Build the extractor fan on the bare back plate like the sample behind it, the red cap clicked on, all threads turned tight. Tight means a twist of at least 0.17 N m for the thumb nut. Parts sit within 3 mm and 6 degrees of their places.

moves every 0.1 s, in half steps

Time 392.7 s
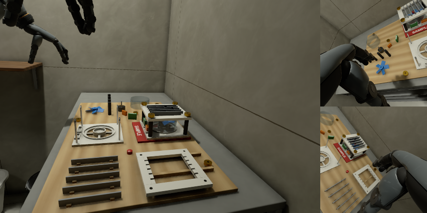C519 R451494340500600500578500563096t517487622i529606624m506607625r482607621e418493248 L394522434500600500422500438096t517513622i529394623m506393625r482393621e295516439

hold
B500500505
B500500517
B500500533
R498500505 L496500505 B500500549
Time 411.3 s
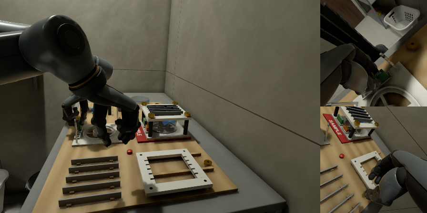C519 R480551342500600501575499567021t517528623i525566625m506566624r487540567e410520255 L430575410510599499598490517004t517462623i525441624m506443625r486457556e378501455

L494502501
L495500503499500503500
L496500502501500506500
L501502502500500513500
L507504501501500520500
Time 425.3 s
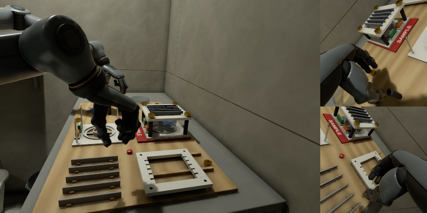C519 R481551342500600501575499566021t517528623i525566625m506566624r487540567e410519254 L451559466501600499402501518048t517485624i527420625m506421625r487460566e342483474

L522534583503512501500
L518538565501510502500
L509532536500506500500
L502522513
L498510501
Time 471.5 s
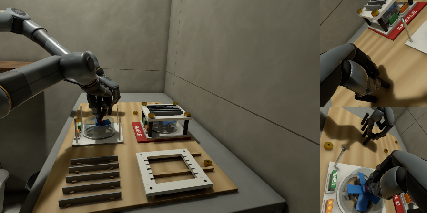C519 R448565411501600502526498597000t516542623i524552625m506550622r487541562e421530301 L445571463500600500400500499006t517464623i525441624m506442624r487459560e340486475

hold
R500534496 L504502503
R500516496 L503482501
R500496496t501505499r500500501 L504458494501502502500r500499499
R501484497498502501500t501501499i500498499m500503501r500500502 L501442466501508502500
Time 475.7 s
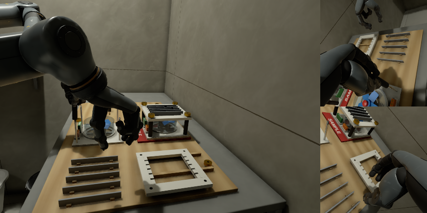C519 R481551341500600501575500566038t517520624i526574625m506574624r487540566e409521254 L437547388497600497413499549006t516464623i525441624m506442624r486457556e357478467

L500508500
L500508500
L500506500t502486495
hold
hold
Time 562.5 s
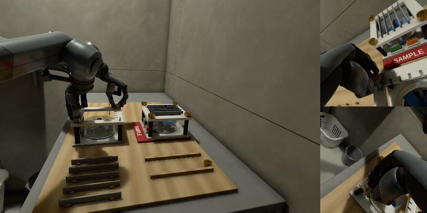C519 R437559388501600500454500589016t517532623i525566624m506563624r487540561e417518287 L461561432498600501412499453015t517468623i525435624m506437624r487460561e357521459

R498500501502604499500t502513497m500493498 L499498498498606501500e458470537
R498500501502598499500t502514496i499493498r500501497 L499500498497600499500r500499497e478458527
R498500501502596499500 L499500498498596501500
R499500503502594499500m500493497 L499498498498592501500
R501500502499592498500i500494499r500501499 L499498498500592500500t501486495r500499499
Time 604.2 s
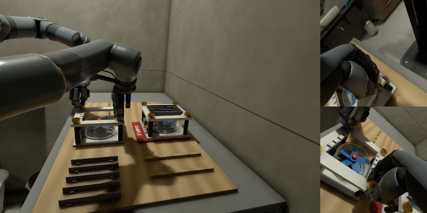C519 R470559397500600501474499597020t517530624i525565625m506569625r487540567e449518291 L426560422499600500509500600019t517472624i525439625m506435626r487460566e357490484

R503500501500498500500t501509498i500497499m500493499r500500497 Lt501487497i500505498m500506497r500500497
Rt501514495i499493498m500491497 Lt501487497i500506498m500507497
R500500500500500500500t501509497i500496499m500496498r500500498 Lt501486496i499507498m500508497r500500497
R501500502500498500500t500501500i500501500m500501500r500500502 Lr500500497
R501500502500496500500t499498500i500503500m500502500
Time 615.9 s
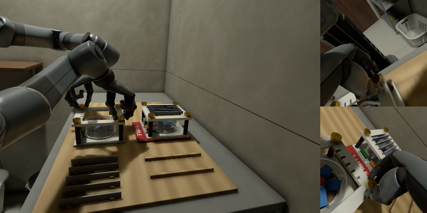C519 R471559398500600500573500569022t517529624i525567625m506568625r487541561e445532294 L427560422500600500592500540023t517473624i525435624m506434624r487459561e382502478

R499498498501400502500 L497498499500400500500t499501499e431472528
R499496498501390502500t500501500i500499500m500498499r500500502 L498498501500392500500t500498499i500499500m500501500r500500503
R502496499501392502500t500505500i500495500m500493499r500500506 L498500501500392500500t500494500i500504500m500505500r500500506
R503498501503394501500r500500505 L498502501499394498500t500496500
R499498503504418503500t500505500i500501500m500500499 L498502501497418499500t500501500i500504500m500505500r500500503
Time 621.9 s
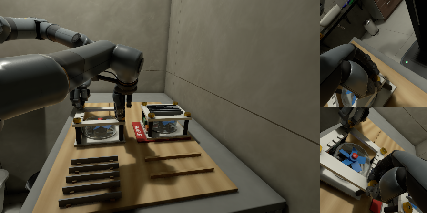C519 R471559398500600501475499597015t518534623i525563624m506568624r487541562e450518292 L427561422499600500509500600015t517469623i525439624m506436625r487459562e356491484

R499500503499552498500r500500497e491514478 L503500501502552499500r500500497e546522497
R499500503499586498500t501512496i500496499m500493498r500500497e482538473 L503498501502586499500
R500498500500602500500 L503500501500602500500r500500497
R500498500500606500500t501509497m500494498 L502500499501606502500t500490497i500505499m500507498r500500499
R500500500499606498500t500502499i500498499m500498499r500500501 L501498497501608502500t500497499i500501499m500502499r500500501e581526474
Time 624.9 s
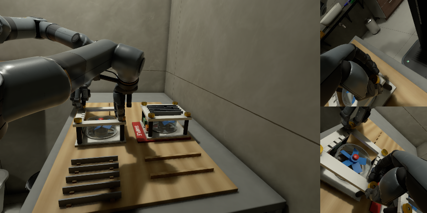C519 R471559398500600500472500596022t517529623i525565623m506572624r487540563e450520293 L427561422500600500506500600024t517474623i525436625m506432625r487459565e355490484

R500496500m500497500 L497496499i501492499r500500502
R500490500 L497490499i500498500m500499500
R499480498 L500480500m500501500
R500470500t500497500i500502501r500500501 L500470500
R504464503502496499500t500496500i500503501m500501500r500500502 L502466499500496500500
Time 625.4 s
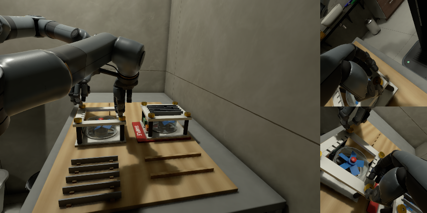C519 R471554398500600500472499596023t517528623i525566624m506569624r487540564e450518293 L427556422500600500506500600030t517476623i526429624m506430624r487459567e355489483

R509464504502488499500t499496500i500503501r500500503 L505468502500490500500
R510478506501486502500i500503501 L507480501500488500500
R505502504t500498500 L505502502
R501512502500498500500r500500501 L501512502
R500508500
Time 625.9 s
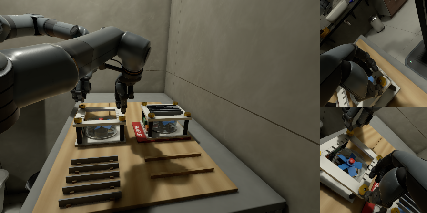C519 R472552399499600501465499594029t517524623i526570625m506570624r487540566e451516296 L428554423500600500500500600030t517476623i526430624m506430624r487459567e353487483

hold
R499500498
hold
hold
R499514498t500501501i500499500m500499501 L502514499i500501500m500501500
R498528496t500503500i500497499m500499500 L503526496t500497500m500502500
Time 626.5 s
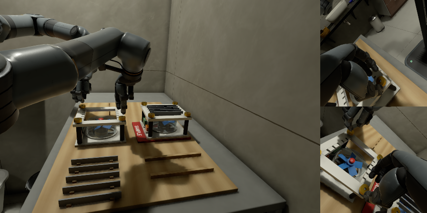C519 R472553399500600501465499594029t517524623i526570625m506570624r487540567e451517296 L428555423500600500500500600030t517476623i526430624m506430624r487459567e354488483

R499534498t500501500i500499499m500499500 L503530496t500499500m500501500
R502532499499500498500t500502500i500497500m500497500 L501528497t500497500i500501500m500502500
R500520500t500504500i500497500m500496500 L499518498t501492499i500504500m500504499r500500497
R497508499m500496500 L498508501t500497500m500505500r500501500
Rt500504500i500496500m500495500 Lt500498500i500504500m500504500r500500501
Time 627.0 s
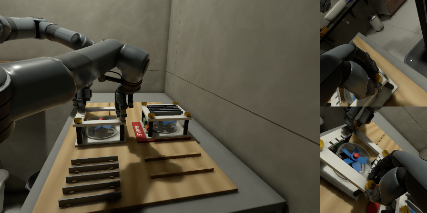C519 R472559399500600501465499594021t517528624i525565624m506565624r487540567e450520295 L428561422500600500500500600020t517471623i525433624m506435624r487460565e355490484

Rt500499500i500496500m500495500 L499500498t499504501i500504501m500504501
Rm500498500 Li500504500m500499500
Rt500503499i500499500 Li500505500m500498500
Rt501511498i500497499m500496498r500500498 Lt500497499i500502499m500502499
Rt501517496i500494498m500493497r500500497 Lt501489497i500505498m500507498r500500498
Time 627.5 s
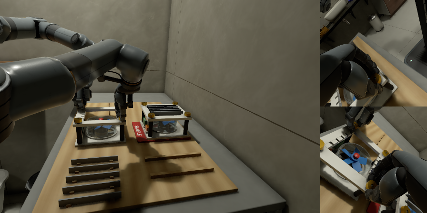C519 R472559399500600501465499594018t517529623i525563625m506563625r487540566e450520295 L428561422500600500500500600022t517474624i525437625m506435625r487459567e355490484

Rt501518495i499492497m500491496 Lt502483495i499508497m500510497r500500497
Rt501517495i499491497m500490496r500500497
R501500502500522500500r500500497 L501500502500522500500t501490497i500506498m500506498r500500497
R500500500500564500500t501516495i499492498m500491497 L501500502500562500500t501491498r500500497e553528498
R500500500499592498500m500492497r500500497 L501500502500588500500
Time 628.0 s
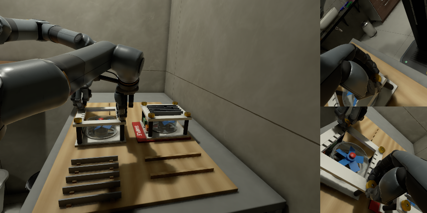C519 R472560399500600500478500597015t517530623i525562624m506562624r487540562e449520292 L428561422500600500513500599016t517470623i525437624m506437624r487459563e360494484

R500500500499600498500t502515496i499493498 L503500501503596501500r500500497
R501502502501600497500t502510497i500495498m500494497 L503498501503596501500t500493498i500504499m500504498r500500498
R501502502501604497500t500503499i500498499m500498499r500500501 L501500502501602502500t500498500i500501500m500501500r500500501e578526476
R501500502500600500500t500499500i500501500m500501500 L501500502501596502500t500501500i500499500m500499500
R500500500500564500500t500499500i500502500m500501500 L502498499502558499500t500501500i500498500m500498500
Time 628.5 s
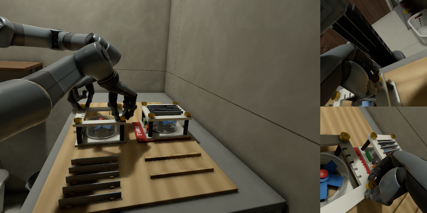C519 R472560399500600500573500569018t516529623i525563624m506564625r487540561e447528293 L429561422499600500591501541018t517471623i525436624m506437625r487459562e382503478

R500500500499516498500t500499500i500502500m500502500r500500501 L500500500502514499500t500502500i500498500m500498500
R498498501499466498500t500498500i500503500m500502500 L498498501500468500500
R500496500500430500500t500497500i500503500m500503500 L498496501500432500500m500499500
R501494497501416502500t500498500 L499496498500418500500
R501496497501412502500 L497498499500418500500t500499500e438468520
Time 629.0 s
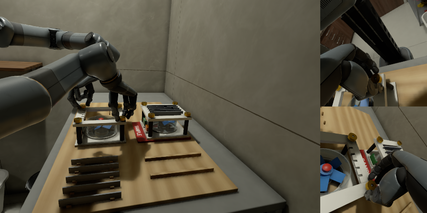C519 R472559399501600499546500589024t516526623i525567624m506567625r487540561e447524289 L429560422500600500572500569022t517473623i525434624m506434625r487459562e375501481

R502498499501414502500m500501500r500500502 L498500501500420500500
R502500499503414501500t501504500i500498500m500496500r500500505 L498502501497418499500t499497500i500503500m500503500r500500504
R500500500503414501500t501505500i500497500m500495500 L497504499497418499500t499496500i500504500m500505500
R501498502502422504500i500497500m500495500 L499502498499426498500i500504500m500505500
R501498502501452502500t500501500i500496500m500495500 L500502500499456498500t501499500i500500499m500501500
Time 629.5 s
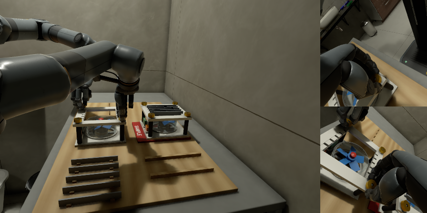C519 R472560399500600501469499595019t517529624i525565624m506564625r487540566e450518294 L428561422500600500505500600018t516472624i525437625m506437625r487459566e357491484

Rt500503499i500499500m500499499 Lt502493498i500502499m500502498r500500499
R500500500t501509497i500498499m500497498r500500498 Lt502488496i500505498m500505497r500500497
Rt501512497i500497499m500497498r500500497 Lt502485496i499507499m500507497
Li499507498r500500497
Ri500496499m500496499r500500497 Lr500500497
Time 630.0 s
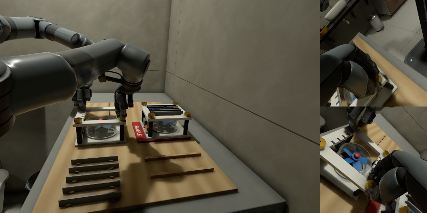C519 R472559399500600501462499593017t517530623i525565624m506562624r487541564e451518295 L428561422500600500499500600016t517470623i525437624m506438624r487459563e355490484

R500500500500526500500t501511498i500495499r500500497 L500500500500524500500i499507498
R500500500500566500500t501512497m500495498 L500500500500562500500r500500497
R498500501499590498500t502515495i500494498m500494497r500500497 L500500500501586502500e577542492
R498502501499596498500e487520475 L502500499503592501500r500499497
R498500501500600500500t501512497i500494499m500494498 L502500499503596501500t501490497i500505498m500505498r500500498
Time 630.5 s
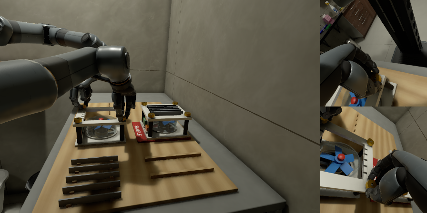C519 R472560399501600500521500598016t517531623i525564624m506562624r487541560e449520288 L429561422500600500553500585016t517469623i525437624m506438624r487459559e369498482

R497500504500606500500t500504500i500498500m500498500r500500501 L500500500500602500500t500496499i500502499m500501499r500500501
R499500503501602497500t500499500i500501500m500501500 L500500500500598500500t500501500i500499500m500499500
R499500503501568497500t501499500i500502500m500501500 L500500500503564501500t500501500m500498500
R498500501499522498500t501499500i500503500m500502500 L500500500503520501500t499502500i500498500m500498500e515496494
R500498500498472501500t501499500i500503500m500502500 L498498501500472500500t499502500i500498500m500497500
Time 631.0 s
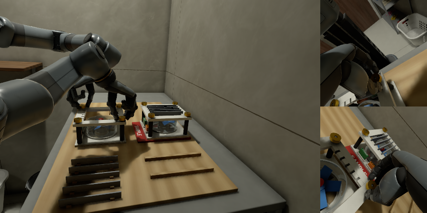C519 R472559399501600500578499562021t516528624i525566624m506564624r487541561e447527294 L429561422500600500594500534020t518472623i525435624m506436624r487459560e383503477

R502498499498432501500t501498500m500503500 L498496501500436500500t499502500i500498500
R500496500500416500500i500501500 L500496500500420500500
R501496497501414502500m500502500r500500501 L497498499500418500500i500499500m500498500r500501503
R503498496501414502500r500500504 L498500501499418498500t500501500i500499500r500501505
R502500499501414502500t500504500i500498500m500497500r500500506 L500502500499418498500t500497500i500502500m500502500r500500506e427464515
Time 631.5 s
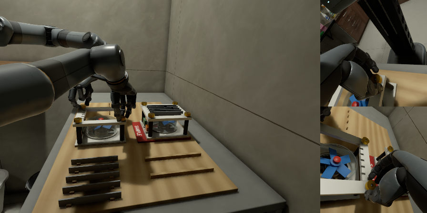C519 R472559399501600500516500599025t517526624i525568624m506567624r487541562e449519288 L429560422500600500549500587024t517473623i525433624m506433624r487460563e368498482

R502502499501416502500t500506500i500496500m500495500 L500502500497420499500t500495500i500504500m500504500r500500504
R500502500501420502500 L498502501497424499500
R498500501501448502500t500505500i500496500m500495500 L497502499500452500500t500501500i500504500m500504500
Rt500503499i500499500m500499500 Li500499500m500504500
R500500500t501510497i500498499m500497498r500500498 Lt501495499i500501500m500501500
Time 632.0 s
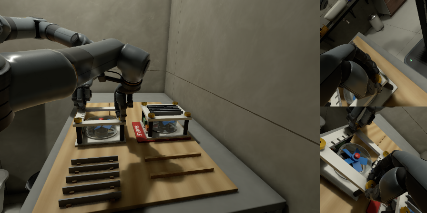C519 R472559399500600501462499593018t517529624i525564625m506562625r487541567e451516295 L428561422499600500499500600020t516473624i525436625m506437625r487460566e355490484

Rt501513496i500497499m500496498r500500497 Lt502488497i500503499m500502499r500500498
R500500500500500500500t501511497m500496498 Lt502483496i499507498m500503498r500500497
Rt500512497i500495499m500494498r500500497 Lt501487497i500505499
R500500500500522500500t501515495i499493498m500493497r500500497 L499500498500522500500t502486496i500506498m500505498r500500497
R500500500499562498500t501516495m500492497 L499500498500558500500t502485496i499507498m500506498r500500497e548528498
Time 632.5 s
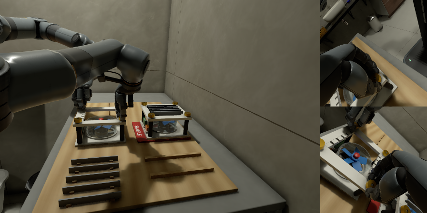C519 R472560399500600501468499595016t517531624i525564624m506562624r487541562e451516294 L428561422500600500506500600017t516470623i525436625m506437624r487460563e357492484

R498500501499590498500r500500497e483532462 L500500500500584500500
R498500501500600500500 L502500499501596502500m500505498r500500497
R498500501500602500500t501512497i500495499m500494498 L502500499501598502500t501489497i500506498m500504498
R499500503499606498500t501504499i500498499m500498499r500500501 L500500500500602500500t500496499i500502499m500501499r500500501
R499500503501604497500t500499500i500501500m500501500 L500500500502600499500t500501500i500499500m500499500
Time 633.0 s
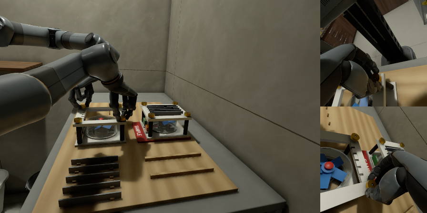C519 R472560399500600500557500582016t516531624i525564624m506563624r487541560e447525290 L429561422500600499581500558017t516470623i525436624m506438624r487460560e377502480

R498500501501568497500t500499500i500502500 L500500500503564501500t500501500m500499500
R500498500499522498500t500499500i500502500m500502500 L500500500503518501500t500502500i500498500m500498500
R500498500498468501500t501498500i500503500m500502500 L498498501500468500500t500503500i500498500m500497500e480486510
R500498500498428501500t501498500m500503500 L498496501500432500500i500498500m500497500
R501496497500414500500i500501500 L497496499500416500500i500499500
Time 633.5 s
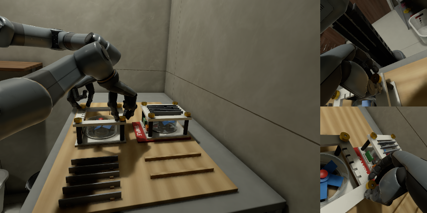C519 R472559399501600499560500580022t517528624i525568624m506566625r487541561e447525291 L429561422500600501583500556024t516473623i525433625m506434624r487460562e378501479

R501496497501412502500t500498500i500499500r500500501 L497498499499412498500m500498500r500500502
R502498499501410502500i500499500m500501500r500500503 L500500500499412498500r500500504
R502500499501410502500t500503500m500497500r500500506 L500502500497412499500t500497500i500502500m500502500r500500505
R502502499501410502500t500505500i500497500m500495500 L498504501497412499500t500495500i500504500m500504500e423452508
R500502500504416503500t500505500m500495500r500500503 L498502501499418498500i500504500
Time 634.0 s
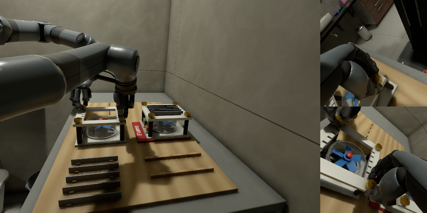C519 R472560399501600500480500598021t517529624i525566624m506565625r487541566e450518292 L428561422500600500513500599022t516472624i525434625m506434624r487460566e358493484

R498498501504448503500t500505500i500496501m500499500 L500500500499450498500t501501500i500505500m500504500
Rt500500499i500496501 L499500498t501498500i500501500m500501500
Rt500501499i500495500 L502500499498498501500t501492498i500503499m500503499r500500498
Rt500506499i500498499m500497499 Lt501485496i500504498m500505498r500500497
Rt501513497i500496498m500494498r500500498 L500500500t501484495i500506498m500506497
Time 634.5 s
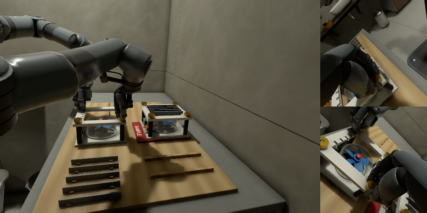C519 R472559399500600502458498591019t517528624i525563625m506564625r487541567e451517296 L428561422499600499491501600017t517470623i525437624m506436624r487460565e353489483

R502500499t501519495i500494497m500492497r500500497 Lt501484495i499507498m500507497r500500497
R502500499500498500500t501519494i499492497 Lt501488497i500506499m500505498r500500497
R502500499500512500500t502526491i499488496m500489495r500500497 L499500498500514500500t502479493i499510497m500509497r500500497
R502502499499538498500t503531488i499485495m500486494r500500497 L500500500502538499500t503471488i499514495m500513494r500500497
R502502499499556498500t504531487i499485495m500485493 L502500499502556499500r500500497
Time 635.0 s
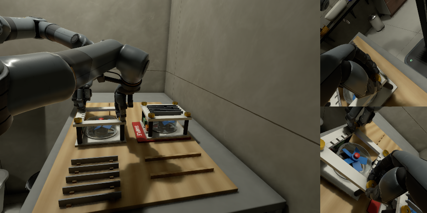C519 R472560399500600501470499595015t517531624i525562624m506563624r487541562e451518293 L428561422500600500504500600015t516468623i525437624m506437624r487460561e356491484

R504502500500562500500r500500497 L502500499500562500500t503471488i499515495m500514494
R504502500500562500500 L502500499501560502500r500499498
R504502498500562500500 L502500499501560502500r500499498e556522491
R504502498499560498500r500501497 L502500499500560500500
R504502498499560498500 L502500499500560500500
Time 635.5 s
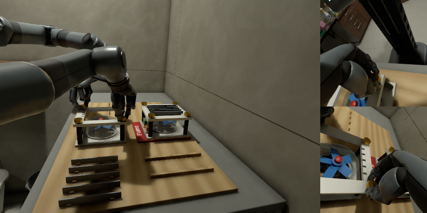C519 R472560399500600500527499596014t517532623i525562624m506563624r487541559e449520287 L428561422500600499558501581014t515468623i525438624m506437624r487459557e370499482

R504502498499562498500 L502500499503562501500t505471488r500499499
R504502498499562498500 L500500500503560501500
R504502498499562498500t503530488m500484493r500501499 L500500500500560500500
R504502498500562500500 L500500500500560500500
R504502498498548501500 L500500500502546499500
